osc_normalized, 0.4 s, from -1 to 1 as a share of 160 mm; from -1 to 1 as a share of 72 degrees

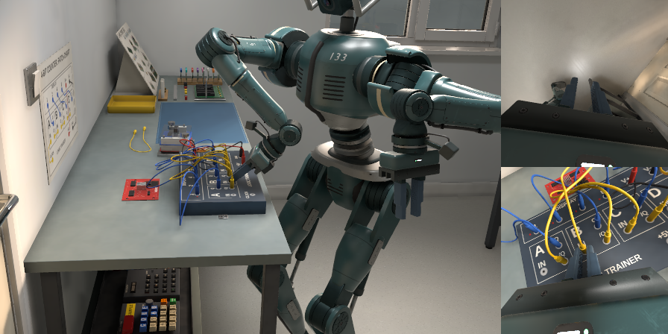R 322 -107 57, 49 -53 -69, -74 -68 -1, 10. L 330 463 180, 4 17 -99, 97 -26 -1, 26. Base. Camera 1180 988 628, -60 -72 -36, -78 63 4

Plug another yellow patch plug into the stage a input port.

[0.000, 0.000, 0.000, 0.000, 0.000, 0.000, 0.53, 0.000, 0.000, 0.000, 0.000, 0.000, 0.000, 0.52, 0.000, 0.000, 0.000]
